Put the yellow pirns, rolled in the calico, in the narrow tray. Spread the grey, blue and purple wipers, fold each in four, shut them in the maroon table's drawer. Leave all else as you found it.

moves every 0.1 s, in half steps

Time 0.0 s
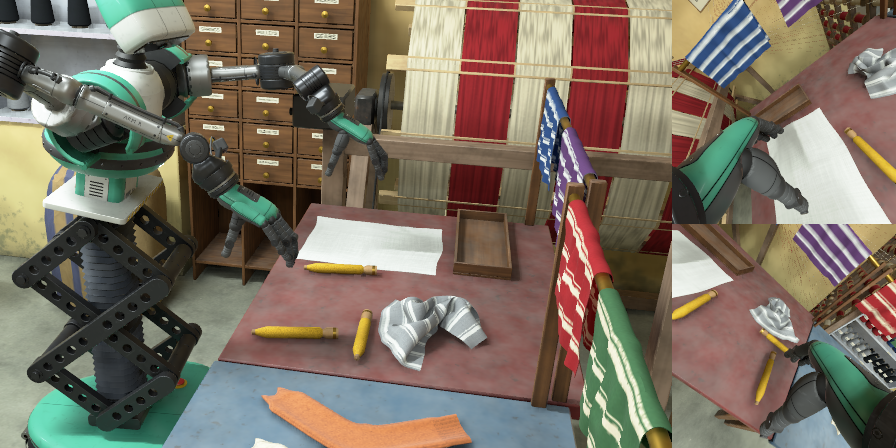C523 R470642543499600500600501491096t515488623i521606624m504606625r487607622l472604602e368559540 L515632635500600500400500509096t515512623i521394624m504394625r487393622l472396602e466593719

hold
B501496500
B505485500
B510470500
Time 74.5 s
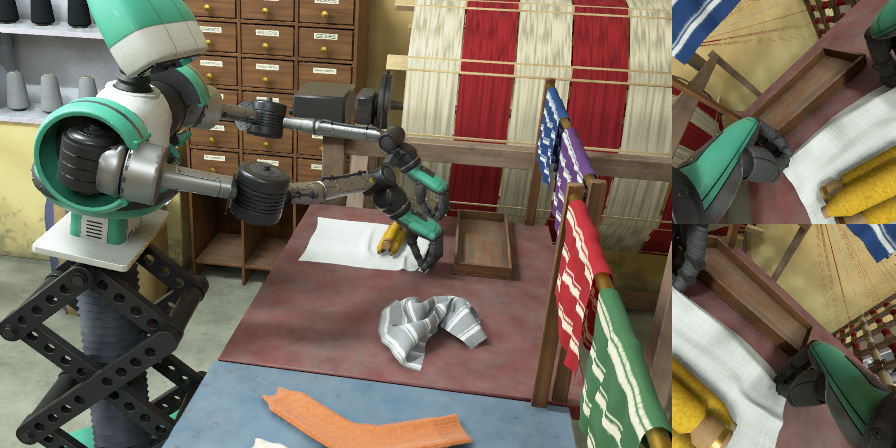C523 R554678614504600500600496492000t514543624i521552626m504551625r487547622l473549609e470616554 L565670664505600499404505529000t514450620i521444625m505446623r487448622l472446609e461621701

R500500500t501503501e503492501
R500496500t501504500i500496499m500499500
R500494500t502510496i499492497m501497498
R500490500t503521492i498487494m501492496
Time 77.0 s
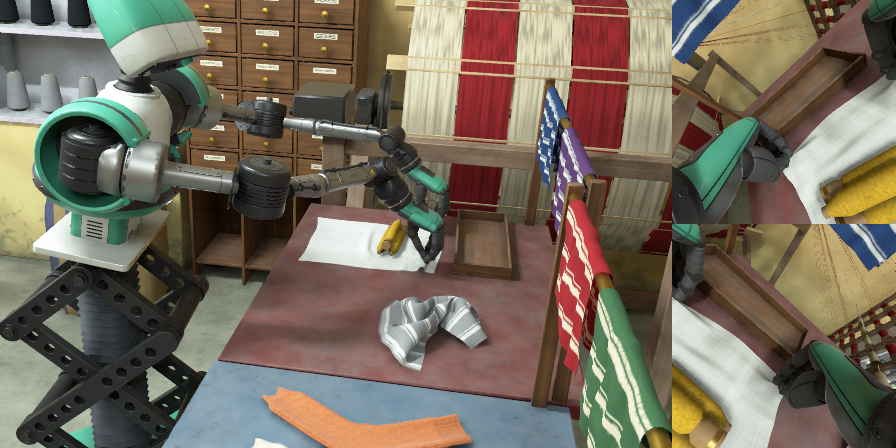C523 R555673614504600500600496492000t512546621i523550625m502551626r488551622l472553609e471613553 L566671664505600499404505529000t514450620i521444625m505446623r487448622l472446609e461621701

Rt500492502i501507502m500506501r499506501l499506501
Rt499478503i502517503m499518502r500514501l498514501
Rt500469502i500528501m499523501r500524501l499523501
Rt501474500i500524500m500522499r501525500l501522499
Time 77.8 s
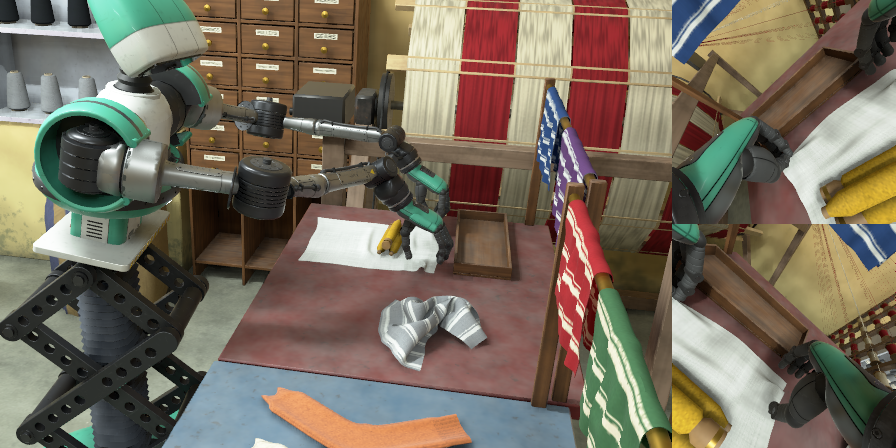C523 R555673614504600500600496492052t513513624i523580626m503580626r487579622l473582610e471613553 L566671664505600499404505529000t514450620i521444625m505446623r487448622l472446609e461621701

hold
Ri499500499
R500500500t501501500i499499499m501499499
hold
R501502502
R501504502
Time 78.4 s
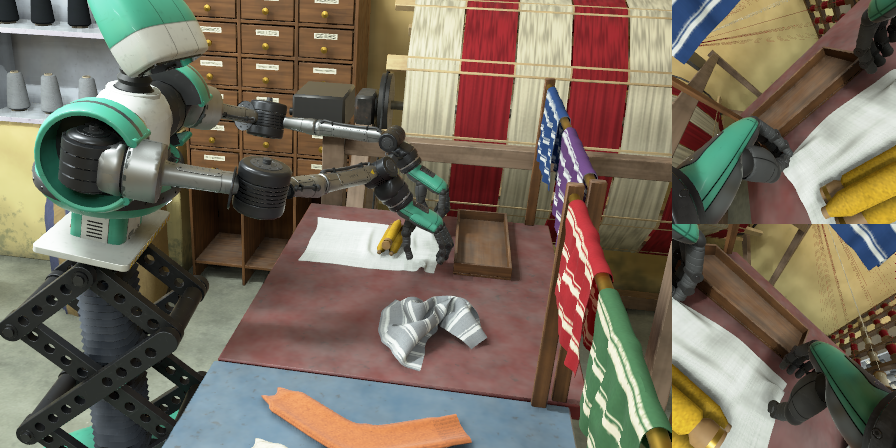C523 R555673614504600500600496492050t515514624i521579625m504579625r487580622l473582610e471613553 L566671664505600499404505529000t514450620i521444625m505446623r487448622l472446609e461621701

R501506502499500498500
R502506499
R502508499
R499508498
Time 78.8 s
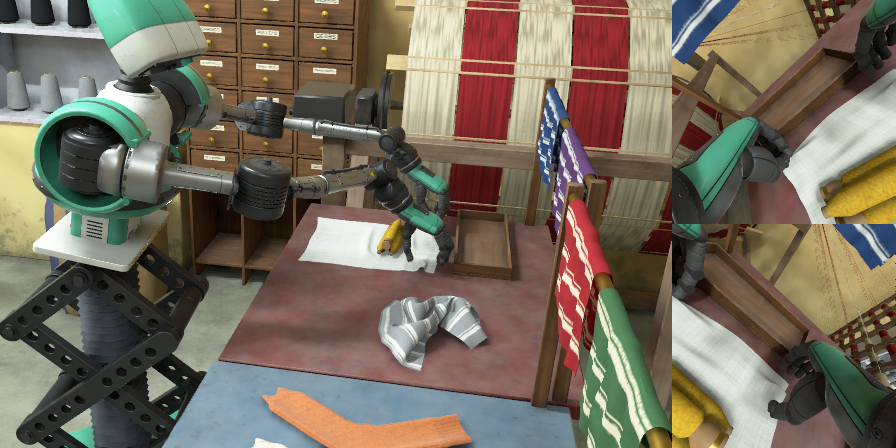C523 R555675615504600500600496492050t515514624i521579625m504579625r487580622l473582610e471614554 L566671664505600499404505529000t514450620i521444625m505446623r487448622l472446609e461621701

R497508499
R499508498
R500510500
R500510500
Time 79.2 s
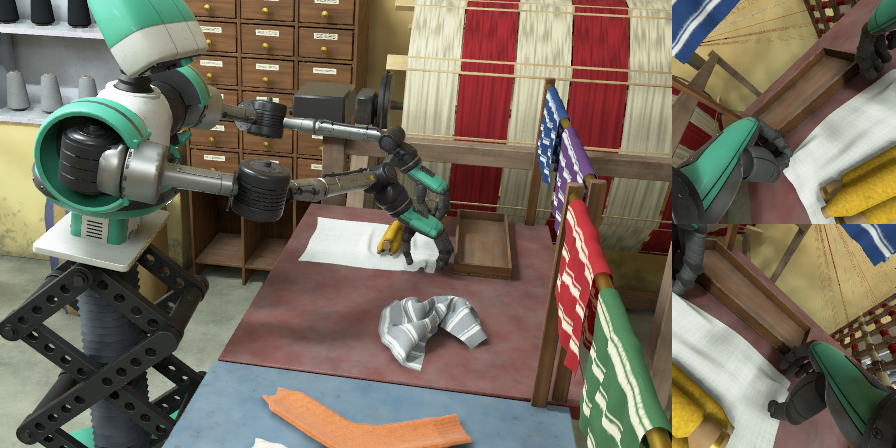C523 R555677614504600500600496492050t515514624i521579625m504579625r487580622l473582610e470615554 L566671664505600499404505529000t514450620i521444625m505446623r487448622l472446609e461621701

R500508500
R500506500
hold
hold
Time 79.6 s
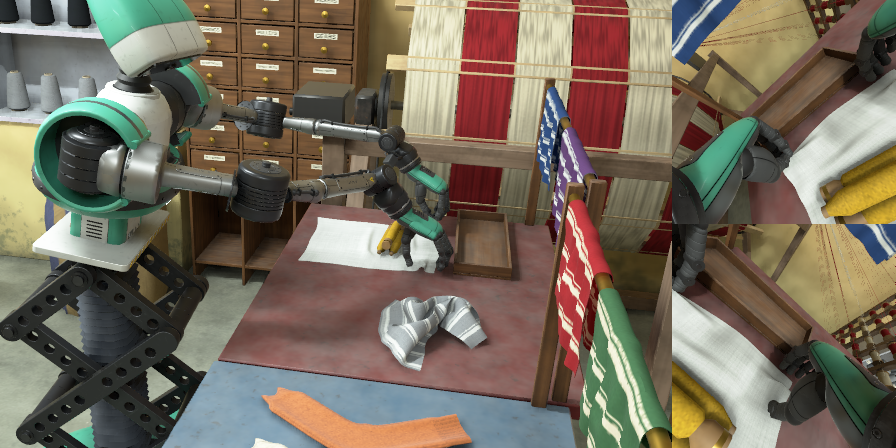C523 R555677615504600500600496492050t515514624i521579625m504579625r487580622l473582610e470616555 L565670664505600499404505529000t514450620i521444625m505446623r487448622l472446609e461621701

R500506500
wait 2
R497504499t501501500r500496500l500497500
R496504500t501506500i500497500m500499500r500494500l500494500
R496504500t501512499i499493500m500497500
R496504500t501513499m500496500l500496500
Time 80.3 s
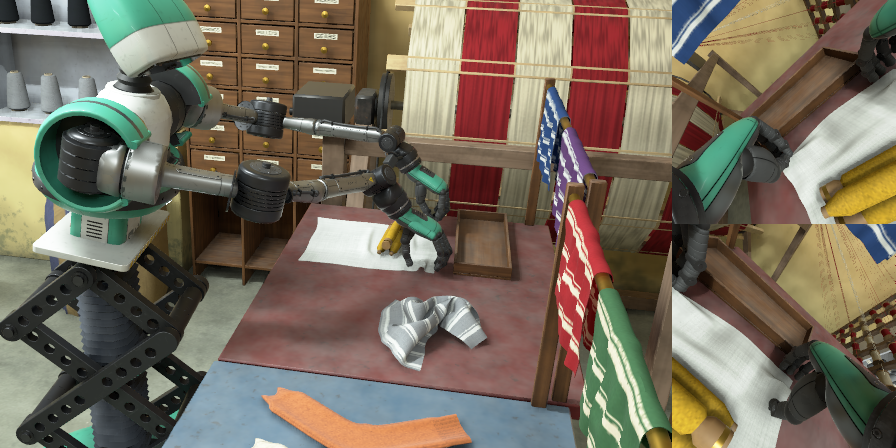C523 R554677615504600500600496492044t515518624i521576625m504578625r487575622l473577610e470616554 L565670664505600499404505529000t514450620i521444625m505446623r487448622l472446609e461621701

R496504500t502518497i499490499m500494499r500497500l500496500
R496504500t501513497i500492499m500493499r500495500l500495500
R495502498t501515496i500490498m500492499r500494500l500494500
R495500498t500511497i500492498m500493499r500494500l500494500
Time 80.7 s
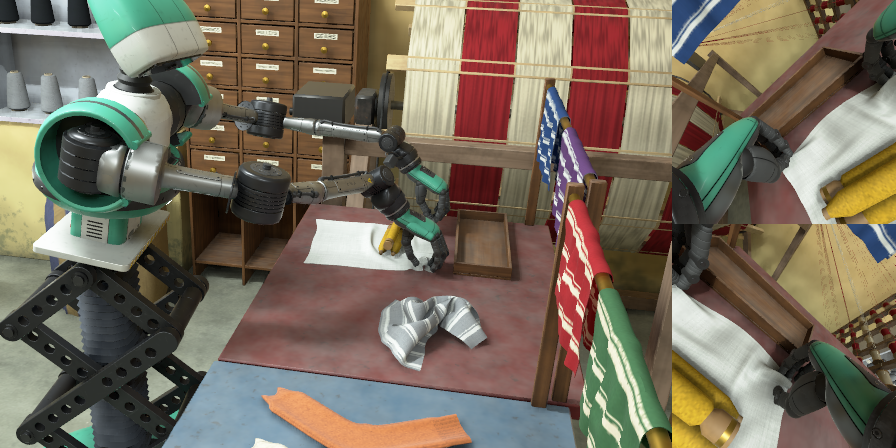C523 R554678615504600500600496492017t516536621i521566624m504570624r487570622l473572610e470616553 L566671664505600499404505529000t514450620i521444625m505446623r487448622l472446609e461621701

R494498501t500508498i500493499m500494499r500495500l500495500
R494498501t500501500i500497500m500496500r500495500l500495500
Rt498486505i501505502m500499501r500499500l500500499
R496500500t499492503i500504501m500502501r500498500l500498500
